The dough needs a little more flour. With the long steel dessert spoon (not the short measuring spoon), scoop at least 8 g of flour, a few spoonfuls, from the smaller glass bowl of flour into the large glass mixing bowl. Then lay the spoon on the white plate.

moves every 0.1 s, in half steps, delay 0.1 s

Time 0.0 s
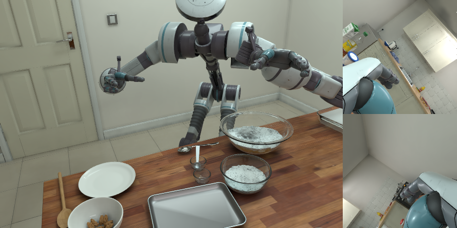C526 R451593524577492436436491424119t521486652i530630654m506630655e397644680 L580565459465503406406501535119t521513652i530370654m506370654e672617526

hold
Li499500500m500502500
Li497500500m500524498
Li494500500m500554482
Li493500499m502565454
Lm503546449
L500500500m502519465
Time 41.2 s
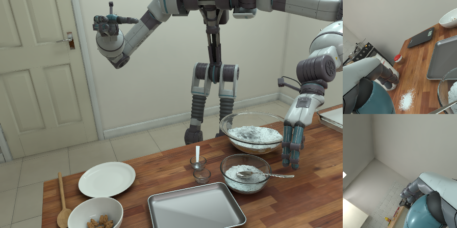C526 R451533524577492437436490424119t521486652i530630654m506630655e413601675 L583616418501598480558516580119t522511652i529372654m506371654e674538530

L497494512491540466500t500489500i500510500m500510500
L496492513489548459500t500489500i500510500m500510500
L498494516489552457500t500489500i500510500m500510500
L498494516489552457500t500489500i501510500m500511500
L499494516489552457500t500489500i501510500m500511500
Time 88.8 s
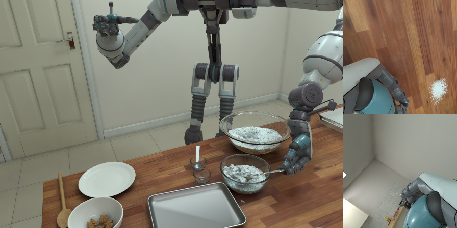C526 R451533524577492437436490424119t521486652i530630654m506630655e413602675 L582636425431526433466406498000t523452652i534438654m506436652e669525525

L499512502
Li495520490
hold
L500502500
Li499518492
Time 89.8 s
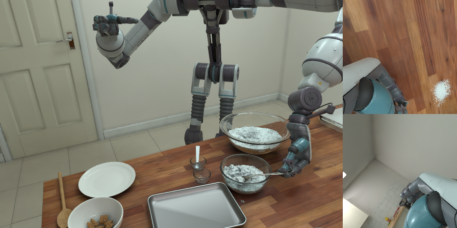C526 R451533524577492437436490424119t521486652i530630654m506630655e413601675 L582638425431527433466406498000t522451652i529436655m506438651e668527524

Li499520491
Lt504474489i497521490
Li495522489
hold
Li498520491
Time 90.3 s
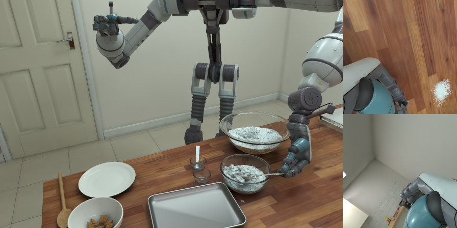C526 R451533524577492437436490424119t521486652i530630654m506630655e413601675 L582638425430527433466406498000t523451652i530436655m506437652e668527524

hold
hold
Lt504474489i497521490
hold
hold
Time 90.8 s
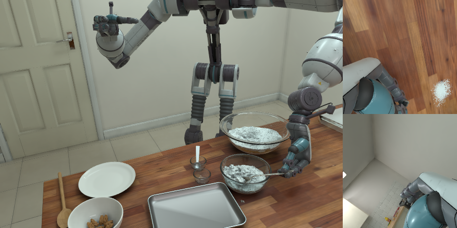C526 R451533524577492437436490424119t521486652i530630654m506630655e413601675 L582638425430527433466406498000t523451652i530436655m506437652e668527524

hold
hold
hold
hold
hold
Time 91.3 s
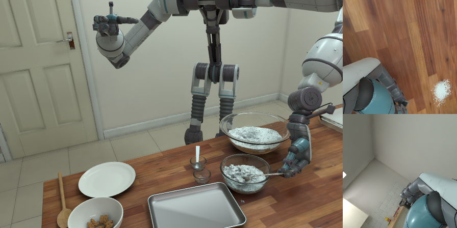C526 R451533524577492437436490424119t521486652i530630654m506630655e413601675 L582638425430527433466406498000t523451652i530436655m506437652e668527524

hold
Lt504474489i499520491m500506497
hold
hold
hold
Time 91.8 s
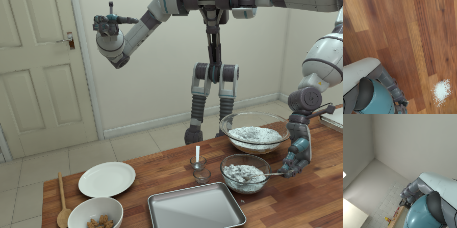C526 R451533524577492437436490424119t521486652i530630654m506630655e413601675 L582638425430527433466406498000t523451652i530436655m506437652e668527524

Lt504474489i498521490
hold
hold
hold
hold
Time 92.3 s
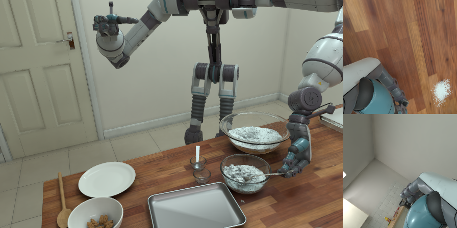C526 R451533524577492437436490424119t521486652i530630654m506630655e413601675 L582638425430527433466406498000t523451652i531436655m506437652e668527524

hold
hold
hold
hold
hold
Lt503474489i497522489m501506497
